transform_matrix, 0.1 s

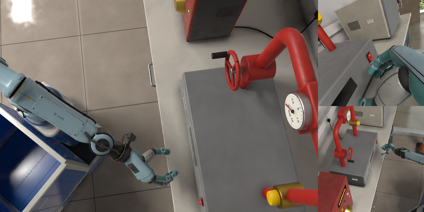R 374 -657 1010, 66 -49 -58, -60 -80 0, 58, tips 18 18 148, 25 93 149, 5 94 149, -15 94 145, -33 96 130. Camera 295 -662 2093, 20 14 -97, 60 -80 1
matrix: 0.460 -0.599 0.655 0.374 -0.346 -0.801 -0.489 -0.657 0.817 -0.002 -0.576 1.010; gripper: 0.058; thumb: 0.018 0.018 0.148; index: 0.025 0.093 0.149; middle: 0.005 0.094 0.149; ring: -0.015 0.094 0.145; little: -0.033 0.096 0.130

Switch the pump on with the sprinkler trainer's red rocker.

matrix: 0.460 -0.605 0.650 0.335 -0.349 -0.797 -0.493 -0.692 0.816 0.000 -0.578 0.975; gripper: 0.059; ring: -0.015 0.093 0.145
